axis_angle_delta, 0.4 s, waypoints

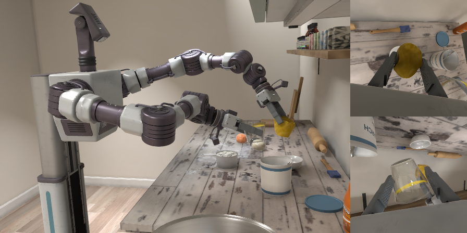R 676 60 172, 86 31 -41, -42 88 -21, 77. L 781 169 189, 49 -32 -81, -38 -92 13, 57. Camera 704 -1183 470, -25 95 -18, 97 25 -5

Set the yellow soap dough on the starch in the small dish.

right position: -1.4 -1.1 -1.0; rotation: 0.92 0.40 -0.01 13.0; gripper: 7.1
left position: 1.9 -0.6 -6.5; rotation: 0.89 -0.32 0.34 7.1; gripper: 5.5
